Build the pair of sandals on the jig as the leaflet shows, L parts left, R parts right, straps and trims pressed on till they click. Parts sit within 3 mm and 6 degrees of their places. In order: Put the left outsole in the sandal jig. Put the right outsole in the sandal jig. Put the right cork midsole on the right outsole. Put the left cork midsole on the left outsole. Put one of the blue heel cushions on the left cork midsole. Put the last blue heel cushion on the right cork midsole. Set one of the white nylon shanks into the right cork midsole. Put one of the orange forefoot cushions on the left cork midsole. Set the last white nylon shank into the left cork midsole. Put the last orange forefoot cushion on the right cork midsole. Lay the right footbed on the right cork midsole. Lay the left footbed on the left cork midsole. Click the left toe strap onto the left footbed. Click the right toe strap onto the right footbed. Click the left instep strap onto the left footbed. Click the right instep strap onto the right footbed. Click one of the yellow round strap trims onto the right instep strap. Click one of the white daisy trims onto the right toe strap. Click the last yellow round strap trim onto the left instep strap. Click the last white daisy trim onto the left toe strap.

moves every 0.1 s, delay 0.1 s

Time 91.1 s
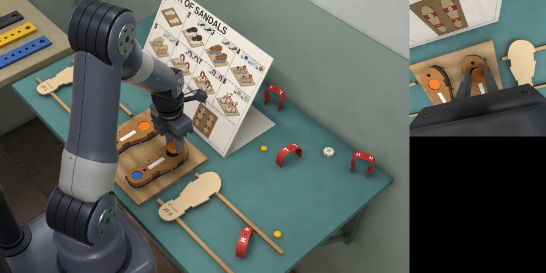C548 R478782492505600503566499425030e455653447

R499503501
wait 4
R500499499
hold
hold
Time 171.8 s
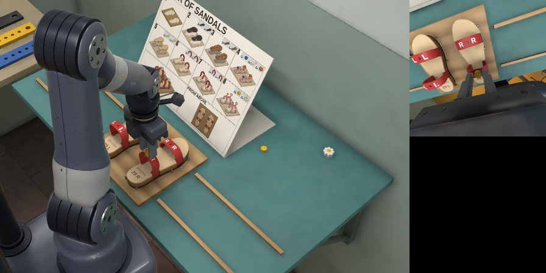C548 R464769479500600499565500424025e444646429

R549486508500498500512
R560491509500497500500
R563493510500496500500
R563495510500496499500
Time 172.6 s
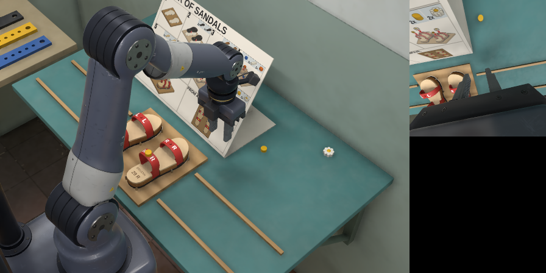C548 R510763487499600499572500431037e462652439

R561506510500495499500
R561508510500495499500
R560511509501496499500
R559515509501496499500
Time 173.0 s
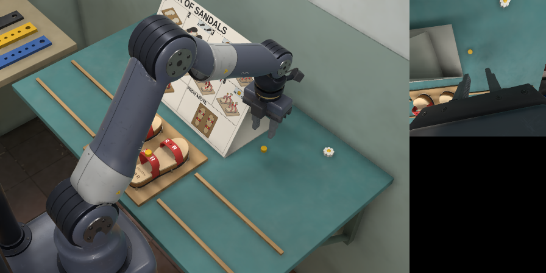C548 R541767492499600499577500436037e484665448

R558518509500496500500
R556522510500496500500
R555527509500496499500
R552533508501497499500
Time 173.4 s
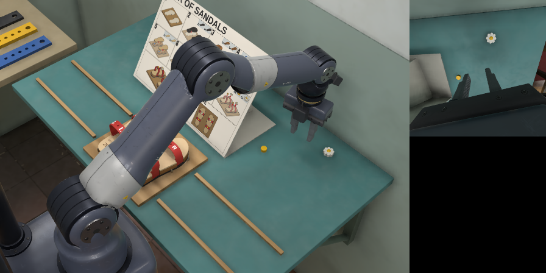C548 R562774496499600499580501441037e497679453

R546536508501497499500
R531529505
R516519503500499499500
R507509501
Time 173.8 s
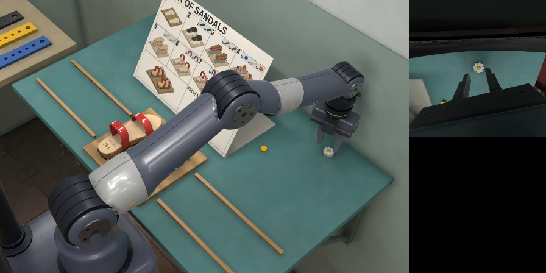C548 R580787498499600500582501443037e511703456

hold
hold
R499499500
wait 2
R499499500
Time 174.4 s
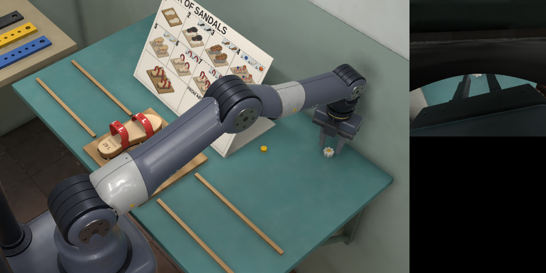C548 R581789499500600500583500444037e512707457

R498499500
hold
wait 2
R499505499
R499510499
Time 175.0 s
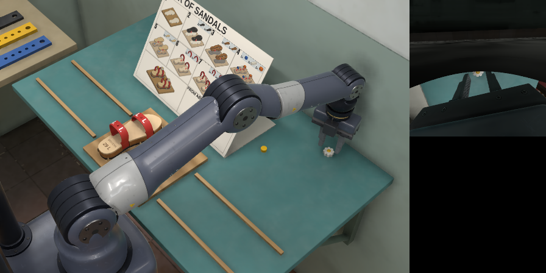C548 R580789499500600500583500444037e512707457

R499512500
R499509500
R499504499
R500501499
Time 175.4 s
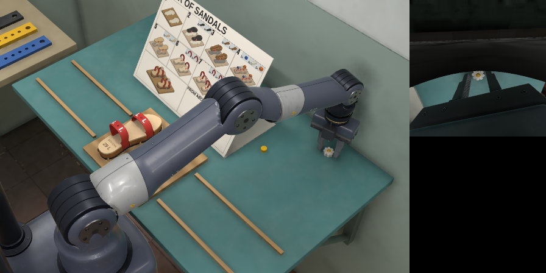C548 R580794499499600500583500444037e512708457

hold
R500499500500499500480
hold
R499499499
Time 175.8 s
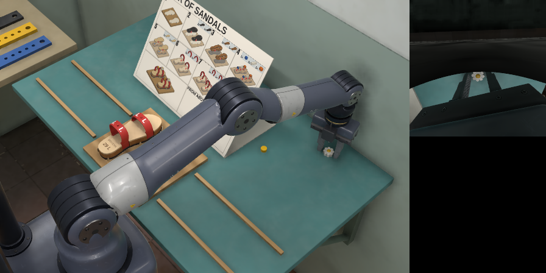C548 R580794499500600500583500444029e512709458

hold
hold
hold
R499490499
R496482499
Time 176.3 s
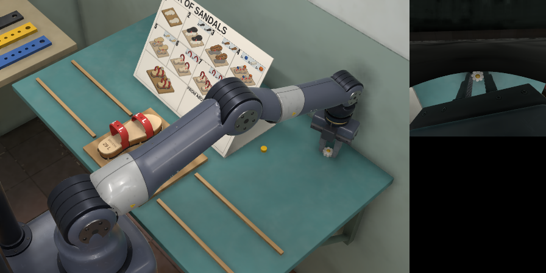C548 R580794499499600500583500444027e512709457

R479481494
R461484488500499500500
R449483486500498500500
R446484486500498500500
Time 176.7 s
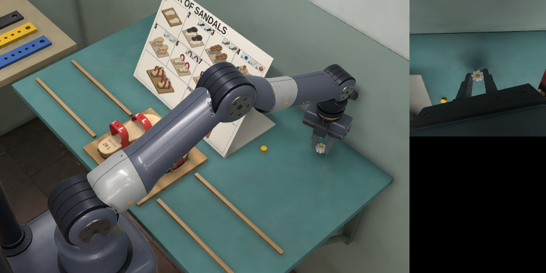C548 R569786496500600500584500445027e503688454

R444484486500497500500
R442484486500497501500
R441485488500497501500
R440486492499497501500
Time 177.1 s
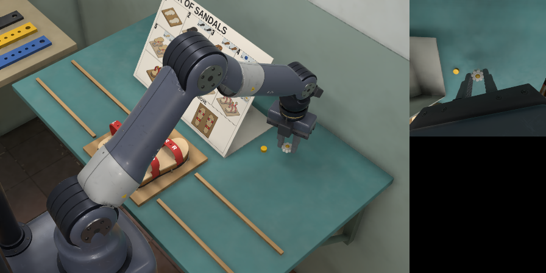C548 R544780490500600500586500449027e487669450

R441488496499497501500
R441490500500497501500
R440493504500498501500
R439496507500498501500
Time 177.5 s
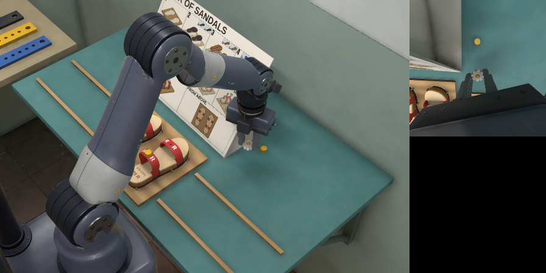C548 R522775489500600500588500452027e476660447

R439497507500497501500
R439497506
R438497503500499501500
R439497499
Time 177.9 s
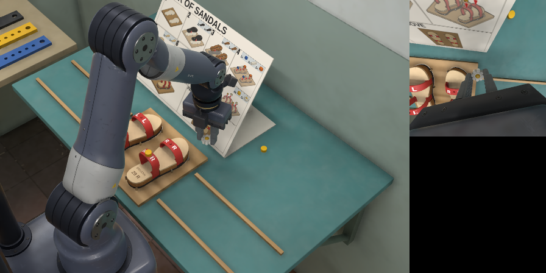C548 R496774492500600499589500455027e462654446

R454499497
R476504498
R492505499
R498502500
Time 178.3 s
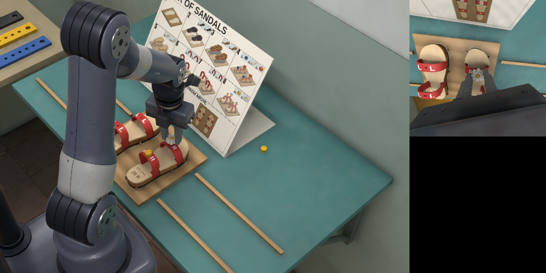C548 R476774492500600499590500455027e453651443

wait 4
R501500499
hold
R501500499
hold
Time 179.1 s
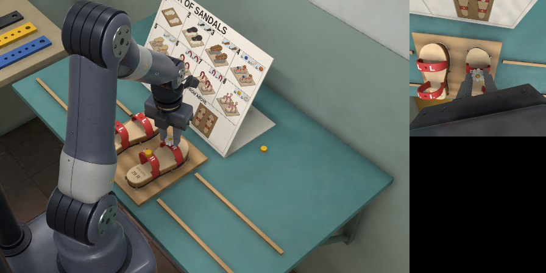C548 R476775492499600499590500455027e453651444

hold
R501501499
R501503499
R500503499
R500503499
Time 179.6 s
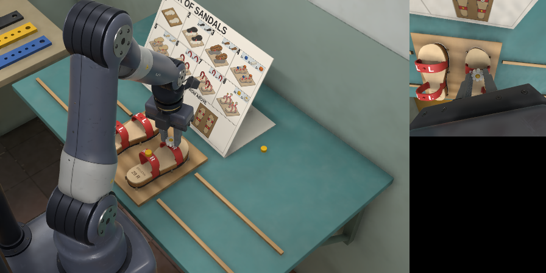C548 R476776492499600499590500455027e453652444

R500503499500499499500
R500503499
R500503499500500500500
hold
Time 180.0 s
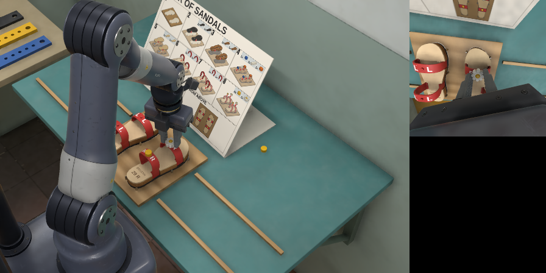C548 R476777492500600499590500456027e453652445

hold
R500503500
R500505500
R500507500
R500508500
R501508500
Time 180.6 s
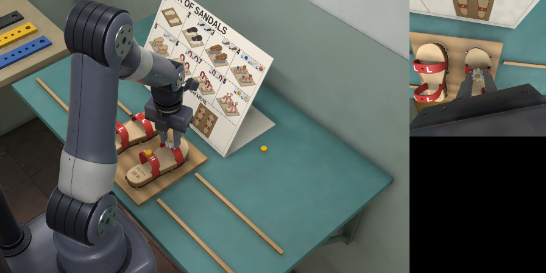C548 R476777492500600499590500456027e454652446

R501507500
R501504499
R501501499
R501500499
hold
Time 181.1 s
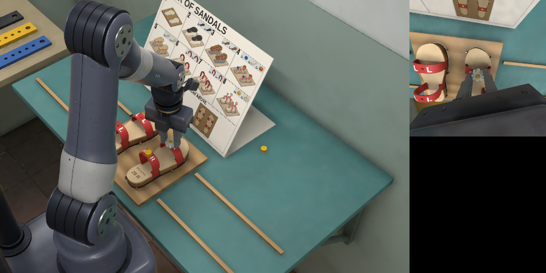C548 R476777492500600499590500456027e454652445

hold
R500500500500500500510
R500500500500500500508
hold
hold
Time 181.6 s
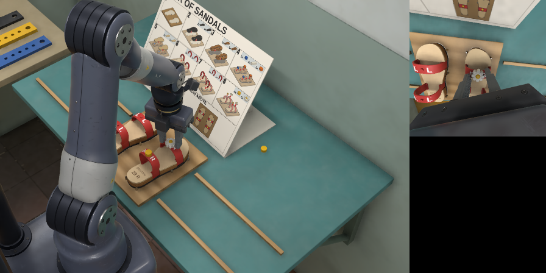C548 R476777492500600499590500456035e454652446

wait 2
R501490499
R505482500500498500500
R525486504501489499500
R548497507503479499492
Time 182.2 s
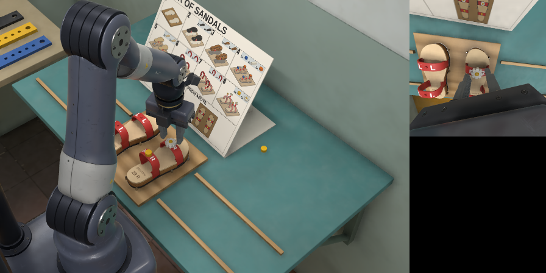C548 R480772493500600500593500462035e454651443

R560504503504472499500
R559507495505468499500
R558510489506465499500
R558513487506463500500
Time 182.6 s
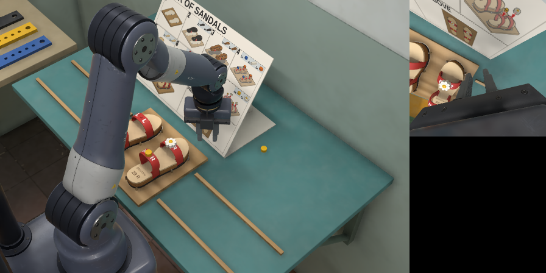C548 R506775492499600507600501508027e467656445

R555517493505464501500
R553521502505465501500
R547523517505470501500
R542522528504475501500
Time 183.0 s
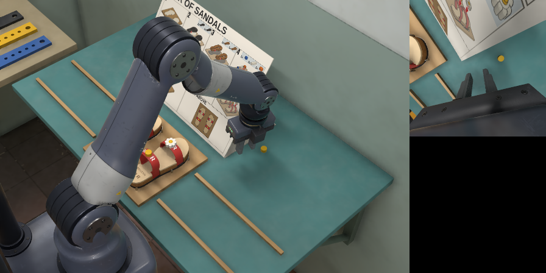C548 R528784493491599513583501555027e486667449

R528516526502486501500
R514509518
R505502509
R501500503500500499500
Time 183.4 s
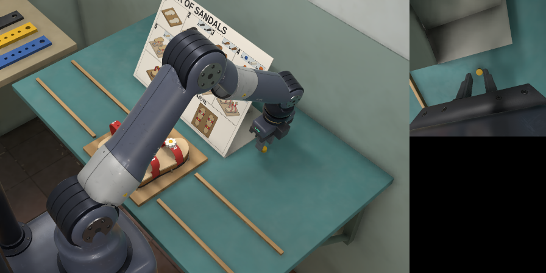C548 R537789501488598513576501565027e493676454

hold
hold
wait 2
R499498499
hold
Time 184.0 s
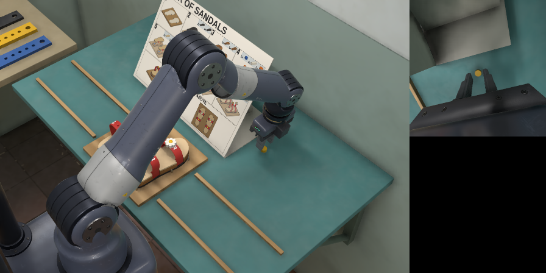C548 R537788502488598513576501565027e493677455

hold
R499499499
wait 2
R500506499
R500512499
R499513499
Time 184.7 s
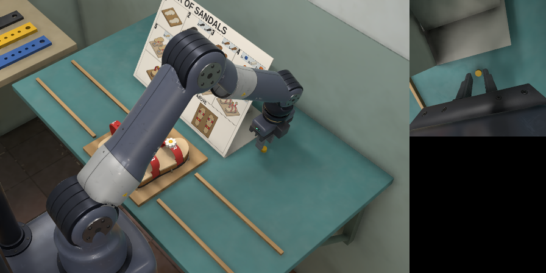C548 R537790502488598513576501565027e494678455

R499509499
R499504499
R500501499
hold
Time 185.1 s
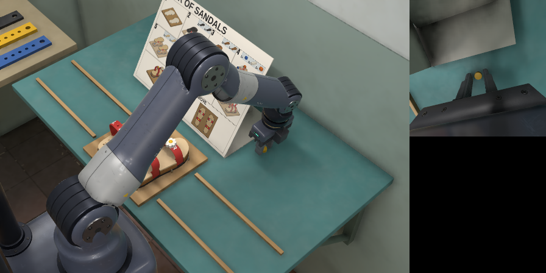C548 R537794501488598513576501566027e494679456

R500499499500500500481
R499499499
hold
hold
